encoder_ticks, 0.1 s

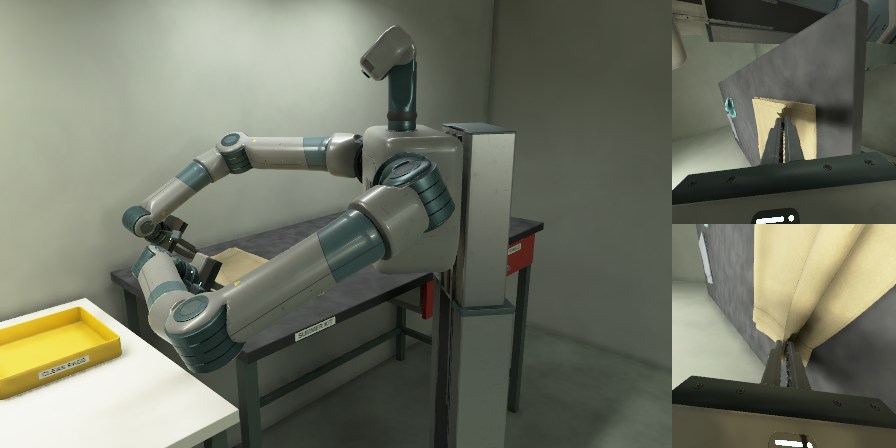R joints 93 31 -123 71 -93 109 -98, 605 -455 895, -43 -65 -62, 49 41 -77, 9. L joints 64 24 -78 96 120 -77 14, 430 -54 906, -63 -52 -57, 44 37 -82, 4. Torso joints 704. Base. Camera 301 1159 1432, -8 -96 -27, -100 9 -2
3101,2399,644,2856,989,3293,932,9,2781,2321,1162,3141,3409,1174,2202,4,704,0,0,2048

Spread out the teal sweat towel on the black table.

3094,2397,644,2852,987,3288,933,4,2766,2320,1157,3128,3399,1175,2184,1,704,0,0,2048
